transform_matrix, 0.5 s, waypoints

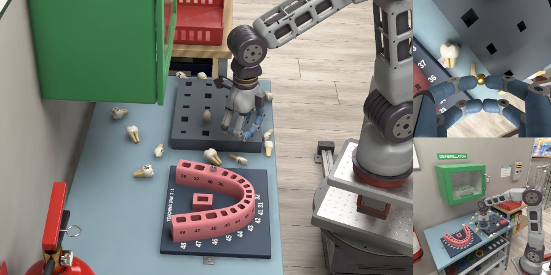R 621 -318 72, 0 3 -100, -97 23 0, 9, tips 19 -13 130, 18 11 130, -18 7 128, -18 -7 128. Base. Camera 1925 143 1100, -73 -32 -60, -41 91 3
matrix: -0.230 -0.973 0.004 0.621 -0.973 0.230 0.028 -0.318 -0.029 0.003 -1.000 0.072; gripper: 0.009; thumb: 0.019 -0.013 0.130; index: 0.018 0.011 0.130; middle: -0.018 0.007 0.128; ring: -0.018 -0.007 0.128
base: 0.000 0.000 0.000

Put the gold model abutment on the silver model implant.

matrix: -0.143 -0.990 0.008 0.748 -0.989 0.143 0.033 -0.317 -0.034 -0.003 -0.999 0.090; gripper: 0.000; thumb: 0.019 -0.011 0.128; index: 0.018 0.007 0.127; middle: -0.018 0.008 0.128; ring: -0.018 -0.008 0.128
base: 0.001 0.000 -0.001
